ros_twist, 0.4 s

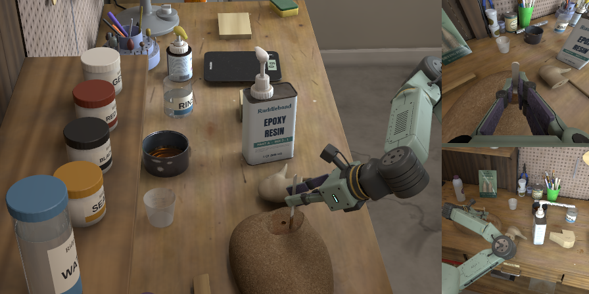R 734 -59 1049, 65 -47 -59, -59 -81 0, 8. Base. Camera 952 1031 1980, -5 -80 -59, -100 7 0

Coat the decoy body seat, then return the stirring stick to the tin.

twist: {linear: {x: -0.005, y: -0.054, z: 0.001}, angular: {x: 0.00, y: 0.00, z: 0.00}}
gripper: {position: 0.000}
cmd_vel: {linear: {x: 0.000, y: 0.000}, angular: {z: 0.000}}
